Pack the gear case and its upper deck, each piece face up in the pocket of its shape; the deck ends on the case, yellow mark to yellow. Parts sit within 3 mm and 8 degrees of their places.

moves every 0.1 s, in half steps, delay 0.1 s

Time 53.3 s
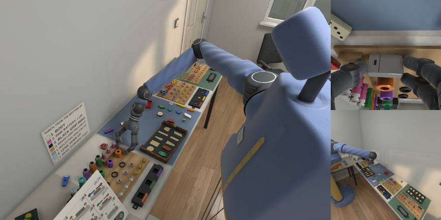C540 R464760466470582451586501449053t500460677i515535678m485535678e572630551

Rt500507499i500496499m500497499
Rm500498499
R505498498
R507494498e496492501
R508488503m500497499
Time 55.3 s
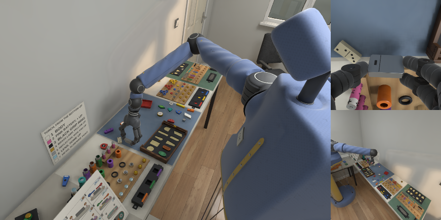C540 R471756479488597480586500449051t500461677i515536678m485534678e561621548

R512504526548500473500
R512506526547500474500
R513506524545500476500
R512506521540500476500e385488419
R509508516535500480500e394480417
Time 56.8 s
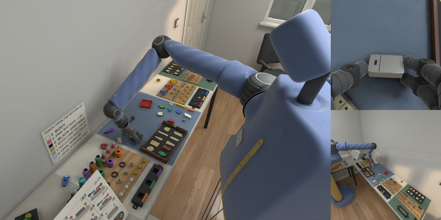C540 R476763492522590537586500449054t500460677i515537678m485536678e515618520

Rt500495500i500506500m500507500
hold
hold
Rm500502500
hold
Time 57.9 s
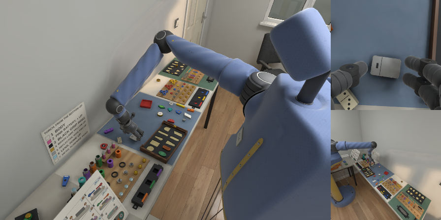C540 R476757492513593536595500468055t500460677i515538678m485538678e521610525

R507492505477428505500t500503499i500498499m500498499
R507496505478426501500t500502500i500498500m500499500
R503496503477426498500t500501500i500498500m500499500e586494556
R501496503478426496500
R501496503479426493500
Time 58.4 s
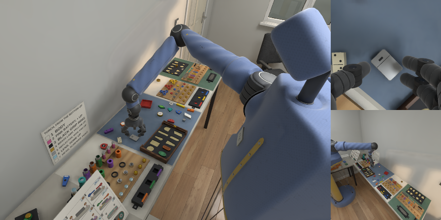C540 R476756493494598517594499535047t500464677i515534678m485534678e542607540

R501496503481426489500
R499496502481428487500e544524524
R499498502484434486500e537546522
R503498503491450490500e523538512
R504498501497468497500
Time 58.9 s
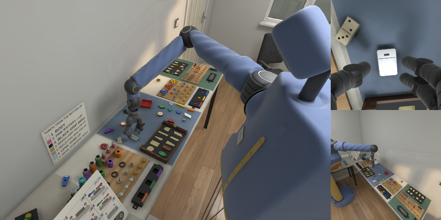C540 R477757494500600500557500582047t500465677i515534678m485534678e552613545

R501494498500484500500
hold
R501498496500500500500
hold
R503500499
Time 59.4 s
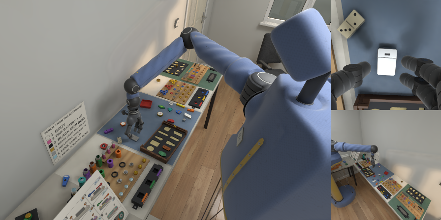C540 R477756493500600500551500586047t500465677i515534678m485534678e553613545

R503510499
R504522499
R504526499
R503522497
R501518498
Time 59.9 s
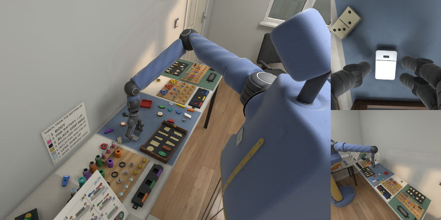C540 R477762494500600500551500586047t500465677i515534678m485534678e551615544

R503514499t500506500i500495500m500495500
R503510499
R503506497t500506500i500495500m500495500
Rt500506500i500495500m500495500
Rt500506500i500495500m500495500
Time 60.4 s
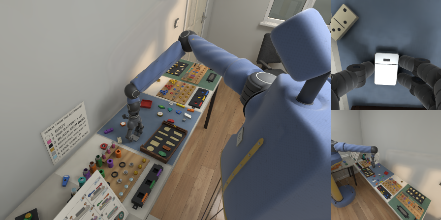C540 R477765494500600500551500586037t500470677i515529678m485530678e551617544

R501500498t500502500i500499500m500499500
Rt500504498i500497499m500497499
Rt500505498i500496499m500496499
Rt500507498i500495499m500495499
R503496497i500495499
R508484496
R517470493
R545462486
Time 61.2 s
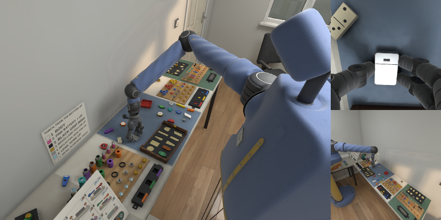C540 R478764494500600500551500586034t500472677i515528678m485529678e551617544

R573464479
R594468474e563490527
R602472470
R597482471
R585494475e565526521
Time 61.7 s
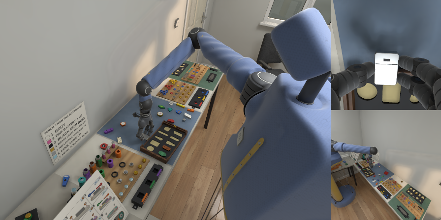C540 R497756488499600500551500586034t500472677i515528678m485528678e566614550

R562498482
R540500489
R518498492
hold
hold
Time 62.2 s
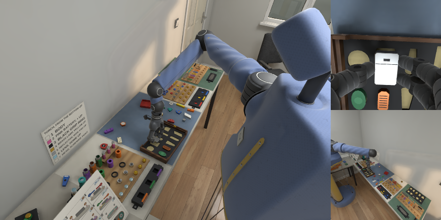C540 R511755484500600500551500586034t500472677i515528678m485529678e576617553

hold
hold
R503506497500498500500
R502516494
R500518494
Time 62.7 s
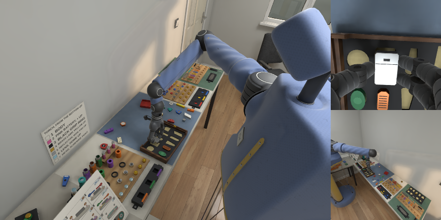C540 R511757484500600500550500586034t500472677i515528678m485529678e576618553

R499516496
R501510496
R503506497
R503506497
R503508499t500504499i500496499m500496499
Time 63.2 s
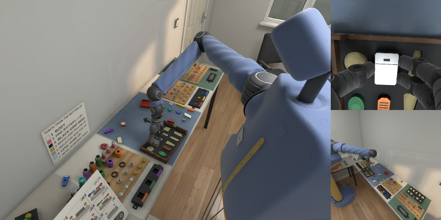C540 R511761484500600500550500586034t500472677i515528678m485529678e574619552

R501504498t500501500i500499500m500499500
Rt500499500i500501500m500501500
Rt500498500i500503500m500503500
Rt500497499i500504500m500504500
Rt500496499i500505500m500505500
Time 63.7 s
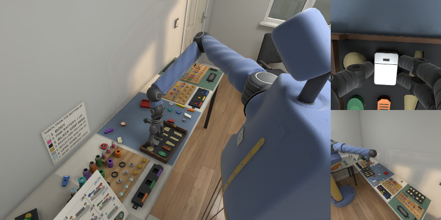C540 R511762484500600500550500586037t500469677i515529678m485529678e573620552

Rt500496500i500506501m500506501
Rt500497500i500506500m500506500
Rm500506501
Ri500506501m500506501
hold
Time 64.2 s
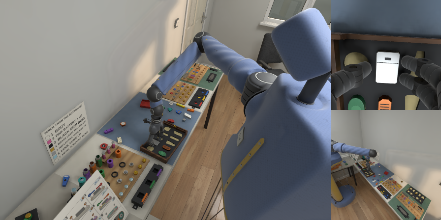C540 R511762483500600500550500586046t500465677i515534678m485533678e573620552

hold
Rm500504501
R503494499t500496500i500506500m500508500
R501478498
R492460497499504502500t500497500i500502500m500503500
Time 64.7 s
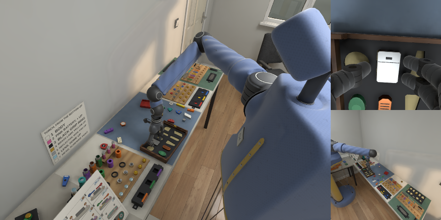C540 R511761484500600500550500586053t500463677i515538678m485539678e573620552

R465454492500518500500i500498500m500497500
R440462489500536500500e456484486
R428470487500556500500
R436478490500570500500
R445482489500578500500
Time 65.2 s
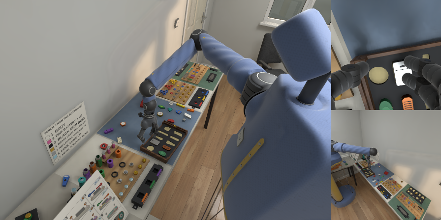C540 R497752482500600500580500560054t500462677i515538678m485538678e565616550

R448484490500580500500e462498487
R452484491500582500500e463500485
R452486491500582500500e467504486
R455488490500582500500e469502487
R455486490500582500500
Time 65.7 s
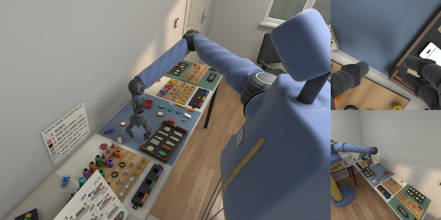C540 R484749480500600500600500496054t500462677i515538678m485538678e557616547

R457486491502584501500
R458488492502584501500
R458486492499584502500e475508487
R458486492499582502500e475506487
R456486493500582500500e475508487
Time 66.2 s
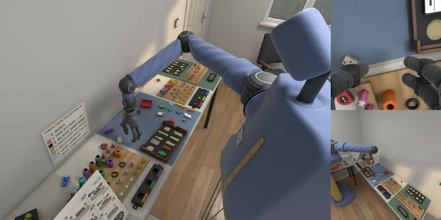C540 R472746479500600500568500427054t500462677i515538678m485538678e548617543

R457486491500584500500e470508483
R457486491500584500500e470504483
R457486491502582501500
R456488493502582501500
R452488491499582502500
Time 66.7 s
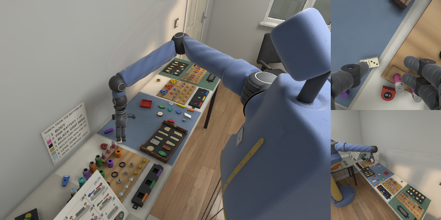C540 R460743477501600500497500400054t500462677i515538678m485538678e540619538

R450492493499580502500e466514477
R445496489500578500500e461510473
R439506487500576500500e453520466
R434518487500568500500e453524464
R434538489501544503500
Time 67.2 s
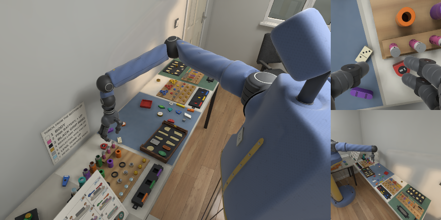C540 R442745475501600499427501432054t500462677i515538678m485538678e527623530

R440556489501522503500
R460554492
R479538494
R494518498
R501502498
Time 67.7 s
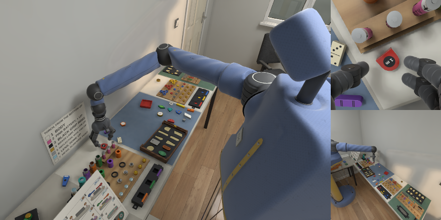C540 R432756474501600500421501439054t500462677i515538678m485538678e520630523

hold
hold
R501510496
R501520496
R503524497
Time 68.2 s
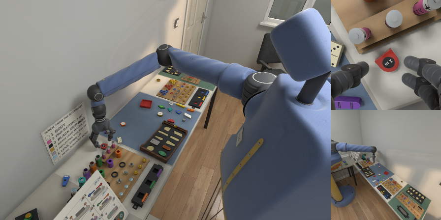C540 R432759474500600500421500439054t500462677i515538678m485538678e519632522

R503522497
R504518495
R503514497t500504500i500495500m500496500
R503510499t500505500m500495500
R503506499t500505500i500495500m500495500
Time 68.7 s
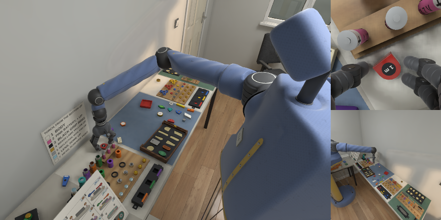C540 R432764474500600500421500439048t500464677i515534678m485535678e519635521

Rt500505500i500495500m500495500
Rt500505500i500495500m500495500
R501498498t500501500i500495500m500499500
Ri500499500
Rt500504499i500498499m500497499
Rt500506499i500498499m500496499
R503494497i500497499
R503478497i500496499m500496499
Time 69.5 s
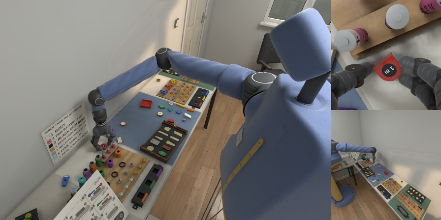C540 R432765474500600500421500439041t500468677i515530678m485532678e519635521

R503454499e499476504
R513426505e511460517
R530406511
R558412523501502498500
R581430535501506496500e555462547
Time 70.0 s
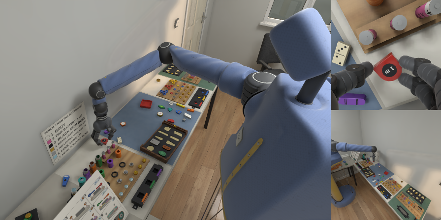C540 R435751475500600500421500439040t500468677i515530678m485532678e523627526

R596464545505508493500e553458542
R606494548506510489500e545454535
R610510550507514487500e548462532
R612512550507516487500e550486533
R610510550507516487500e554500532
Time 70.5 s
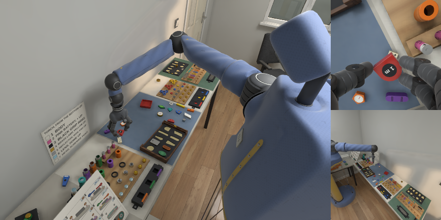C540 R461744487506600504416507446040t500468677i515530678m485532678e539616538

R612518550507516486500
R609512552507516487500e552482527
R610514550507516487500e551478524
R610512548505514487500
R612514548505514487500
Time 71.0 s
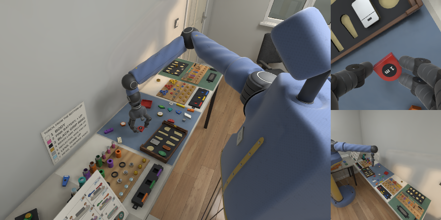C540 R494748502518598508410520461040t500468677i515530678m485532678e559613547

R611512552504514489500
R609512552503512491500
R602512547e589508525
R594510540501504498500e584500521
R572506530e571504515
